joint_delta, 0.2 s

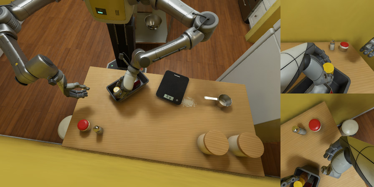R joints 81 47 -78 79 -75 65 -76, 651 -23 142, -26 78 -57, 43 -44 -79, 26, tips 15 29 134, 25 71 135, 6 72 135, -11 72 131. L joints 66 70 -71 116 -132 41 -78, 602 135 107, 9 -60 -80, -99 -16 0, 32, tips 15 -26 134, 25 -73 135, 6 -76 135, -11 -69 131. Torso joints 763. Camera 917 312 798, -41 -5 -91, -14 99 0

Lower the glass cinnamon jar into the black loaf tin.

R500500500499500500500499t500500500i500500500m500500500 L502497489498488495510485t499484496i499509498m501507498
